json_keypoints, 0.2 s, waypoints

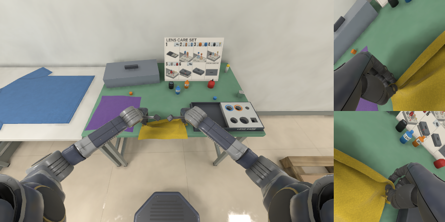R 528 -97 865, 0 -1 -100, 100 6 0, 0, tips 21 57 115, 20 70 124, 5 41 122, -13 51 122, -28 53 109. L 528 125 867, 0 0 -100, -100 5 0, 0, tips 17 -34 123, 21 -48 125, 3 -43 124, -13 -47 122, -27 -49 109. Base. Head 0 52. Camera 109 0 1498, 62 0 -79, 0 -100 0
{"right": {"points": [527.5, -96.2, 985.5, 517.8, -97.9, 865.5, 537.8, -96.7, 865.5], "thumb": [20.7, 57.2, 115.1], "index": [20.3, 69.6, 124.1], "middle": [4.7, 40.9, 122.2], "ring": [-12.7, 50.9, 121.9], "little": [-28.0, 52.7, 109.5]}, "left": {"points": [527.7, 124.4, 986.5, 518.2, 125.3, 866.5, 538.1, 124.3, 866.6], "thumb": [16.5, -33.9, 122.7], "index": [21.0, -47.5, 124.6], "middle": [3.3, -43.2, 123.6], "ring": [-12.7, -47.0, 121.7], "little": [-27.2, -49.1, 109.3]}, "base": [0.0, 0.0, 0.000], "head": [0.000, 0.900]}

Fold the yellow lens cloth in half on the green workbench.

{"right": {"points": [530.5, -96.0, 984.9, 520.7, -97.7, 864.9, 540.7, -96.6, 864.9], "thumb": [18.9, 64.0, 111.1], "index": [20.1, 62.8, 122.3], "middle": [5.1, 37.2, 120.0], "ring": [-12.7, 50.8, 121.9], "little": [-27.9, 52.6, 109.5]}, "left": {"points": [529.7, 124.5, 985.9, 520.1, 125.4, 865.9, 540.1, 124.4, 865.9], "thumb": [19.2, -61.3, 110.6], "index": [18.6, -28.9, 114.7], "middle": [4.9, -38.2, 119.8], "little": [-27.1, -49.1, 109.3]}, "base": [-0.1, 0.0, 0.000], "head": [0.002, 0.898]}
